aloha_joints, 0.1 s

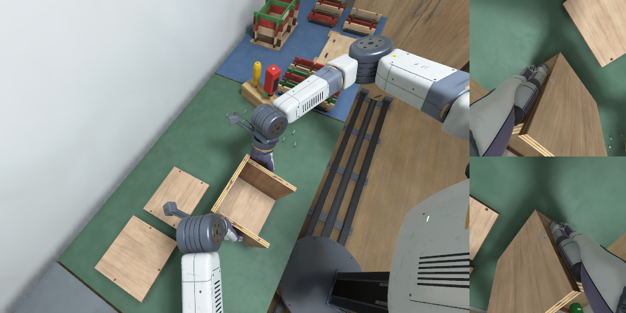R joints 69 41 -86 104 88 -64 152, 483 -34 137, -2 88 -47, -8 -47 -88, 29, tips 52 105 74, 27 144 96, 5 154 101, -18 146 96, -40 123 85. L joints 48 35 -59 104 76 -83 148, 483 33 139, -4 -88 -47, 7 -48 88, 30, tips 55 -104 74, 27 -143 95, 5 -154 101, -18 -146 96, -40 -123 85. Torso joints 798. Base. Camera 376 175 773, 26 -40 -88, -87 -49 -3
[0.843, 0.616, -1.025, 1.812, 1.320, -1.440, 2.575, 0.31, 0.055, -0.104, 0.074, 0.027, -0.143, 0.095, 0.005, -0.154, 0.101, -0.018, -0.146, 0.096, -0.040, -0.123, 0.085, 1.199, 0.714, -1.505, 1.821, 1.527, -1.116, 2.651, 0.30, 0.052, 0.105, 0.074, 0.027, 0.144, 0.096, 0.005, 0.154, 0.101, -0.018, 0.146, 0.096, -0.040, 0.123, 0.085, 0.798, 0.000, 0.000, 0.000]

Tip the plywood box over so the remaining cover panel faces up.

[0.837, 0.670, -1.046, 1.986, 1.156, -1.353, 2.641, 0.31, 0.057, -0.103, 0.074, 0.027, -0.142, 0.098, 0.004, -0.152, 0.103, -0.018, -0.144, 0.098, -0.040, -0.123, 0.085, 1.220, 0.757, -1.524, 1.992, 1.289, -1.056, 2.783, 0.30, 0.057, 0.103, 0.075, 0.027, 0.144, 0.097, 0.004, 0.152, 0.104, -0.018, 0.145, 0.097, -0.040, 0.123, 0.085, 0.799, 0.000, 0.000, 0.000]
